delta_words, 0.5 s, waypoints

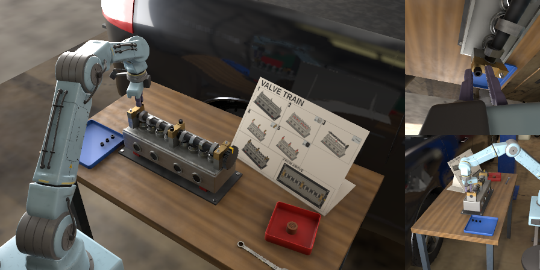R -225 837 1203, 1 100 0, -10 0 -100, 21. Base. Camera 1030, 0 64 77, 100 0 0

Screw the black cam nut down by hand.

R left 10 near 4 ccw 64 B500500500
